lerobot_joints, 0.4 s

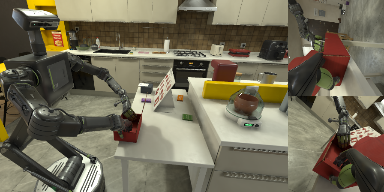R joints 77 40 -107 88 -54 31 113, 469 -74 788, 6 17 -98, 8 98 17, 33, tips 16 23 124, 21 71 125, 4 73 125, -12 69 121, -27 71 109. L joints 43 49 -74 92 -59 19 60, 503 119 764, 67 -26 -70, 19 97 -18, 4, tips 10 -33 123, 19 -51 124, 3 -53 125, -13 -54 122, -28 -57 109. Torso joints 393. Base. Camera 629 -803 1394, -5 90 -43, 100 7 2
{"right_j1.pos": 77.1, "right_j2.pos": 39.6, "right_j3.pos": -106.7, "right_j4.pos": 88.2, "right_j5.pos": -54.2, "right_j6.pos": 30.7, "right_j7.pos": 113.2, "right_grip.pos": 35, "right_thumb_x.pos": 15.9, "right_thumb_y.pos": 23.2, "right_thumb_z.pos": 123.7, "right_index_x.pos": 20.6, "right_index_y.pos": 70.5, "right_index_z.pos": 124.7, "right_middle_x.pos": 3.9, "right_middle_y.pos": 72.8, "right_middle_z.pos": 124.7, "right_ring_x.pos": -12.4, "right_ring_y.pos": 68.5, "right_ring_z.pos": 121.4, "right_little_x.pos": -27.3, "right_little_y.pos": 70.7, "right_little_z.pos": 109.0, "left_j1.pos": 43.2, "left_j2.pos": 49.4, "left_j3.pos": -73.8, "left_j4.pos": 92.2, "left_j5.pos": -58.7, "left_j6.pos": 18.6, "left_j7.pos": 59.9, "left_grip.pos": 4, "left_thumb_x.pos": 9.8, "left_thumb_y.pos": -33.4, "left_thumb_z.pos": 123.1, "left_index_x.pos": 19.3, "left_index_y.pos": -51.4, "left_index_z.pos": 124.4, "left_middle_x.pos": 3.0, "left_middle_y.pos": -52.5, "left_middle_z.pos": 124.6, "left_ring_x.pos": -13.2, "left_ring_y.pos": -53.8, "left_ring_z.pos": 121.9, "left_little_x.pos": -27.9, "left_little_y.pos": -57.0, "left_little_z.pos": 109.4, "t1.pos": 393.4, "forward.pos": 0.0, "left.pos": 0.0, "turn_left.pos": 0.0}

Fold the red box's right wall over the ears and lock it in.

{"right_j1.pos": 89.6, "right_j2.pos": 36.2, "right_j3.pos": -125.7, "right_j4.pos": 96.8, "right_j5.pos": -73.9, "right_j6.pos": 11.1, "right_j7.pos": 131.4, "right_grip.pos": 15, "right_thumb_x.pos": 15.7, "right_thumb_y.pos": 29.4, "right_thumb_z.pos": 123.3, "right_index_x.pos": 20.7, "right_index_y.pos": 65.8, "right_index_z.pos": 124.8, "right_middle_x.pos": 4.0, "right_middle_y.pos": 69.3, "right_middle_z.pos": 124.7, "right_ring_x.pos": -12.4, "right_ring_y.pos": 68.2, "right_ring_z.pos": 121.5, "right_little_x.pos": -27.3, "right_little_y.pos": 68.8, "right_little_z.pos": 109.0, "left_j1.pos": 38.3, "left_j2.pos": 47.6, "left_j3.pos": -69.3, "left_j4.pos": 89.7, "left_j5.pos": -56.5, "left_j6.pos": 20.2, "left_j7.pos": 52.3, "left_grip.pos": 0, "left_thumb_x.pos": 18.5, "left_thumb_y.pos": -65.6, "left_thumb_z.pos": 108.4, "left_index_x.pos": 19.4, "left_index_y.pos": -35.8, "left_index_z.pos": 117.0, "left_middle_x.pos": 4.3, "left_middle_y.pos": -43.9, "left_middle_z.pos": 120.3, "left_ring_x.pos": -12.1, "left_ring_y.pos": -48.2, "left_ring_z.pos": 119.5, "left_little_x.pos": -27.2, "left_little_y.pos": -55.1, "left_little_z.pos": 108.8, "t1.pos": 392.7, "forward.pos": 0.0, "left.pos": -0.1, "turn_left.pos": 0.0}
